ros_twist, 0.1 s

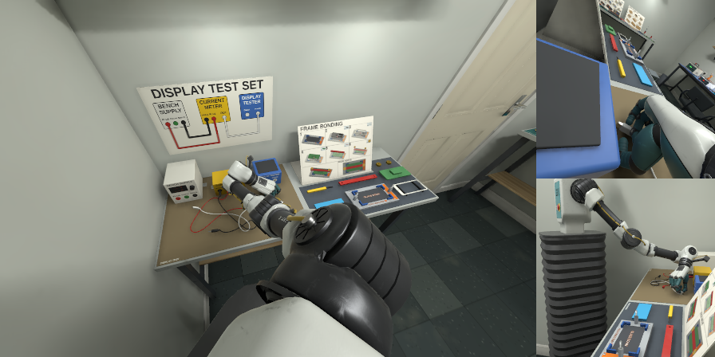R 352 -543 3, -10 -18 -98, -92 -37 16, 8, tips 18 27 106, 18 66 108, 6 34 88, -10 41 66, -22 39 59. Base. Head -55 46. Camera 38 -71 706, 40 -57 -72, -82 -57 0

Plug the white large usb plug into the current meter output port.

twist: {linear: {x: -0.010, y: -0.010, z: -0.004}, angular: {x: 0.00, y: 0.00, z: 0.00}}
gripper: {position: 0.008}
thumb: {thumb_x: 0.000, thumb_y: 0.000, thumb_z: 0.000}
index: {index_x: 0.000, index_y: 0.000, index_z: 0.000}
middle: {middle_x: 0.000, middle_y: 0.007, middle_z: 0.012}
ring: {ring_x: 0.000, ring_y: 0.000, ring_z: 0.000}
little: {little_x: 0.000, little_y: 0.000, little_z: 0.000}
cmd_vel: {linear: {x: 0.000, y: 0.000}, angular: {z: 0.00}}
head: {pan: 0.00, tilt: 0.00}
